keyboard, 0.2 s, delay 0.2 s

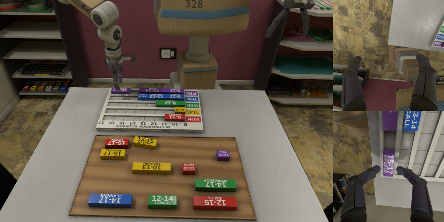R -201 599 927, 3 100 8, -3 8 -100, 38, tips 0 -27 146, 0 27 147. L 455 369 926, 0 100 0, -99 0 -15, 126, tips 0 75 146, 0 -74 147. Base. Camera 661, 0 63 78, 100 0 0

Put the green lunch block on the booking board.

-
